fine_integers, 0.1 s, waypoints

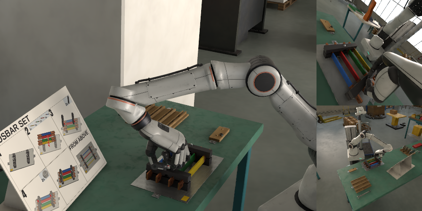R 416 356 913, -4 -5 -100, -72 -69 6, 0, tips 23 51 154, 26 80 156, 9 62 98, -14 58 87, -31 57 79. Base. Camera -545 1387 1772, 64 -65 -41, -70 -72 4
41585,35647,91308,28297,-12173,-332,0,2272,5130,15378,2602,7996,15618,939,6181,9769,-1410,5841,8715,-3058,5695,7879,0,0,0

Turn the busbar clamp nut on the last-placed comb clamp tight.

41585,35647,90708,26373,-15925,-583,0,2607,5990,15120,2811,7000,15224,934,6177,9707,-1413,5909,8545,-3000,5688,7876,-33,-17,-1
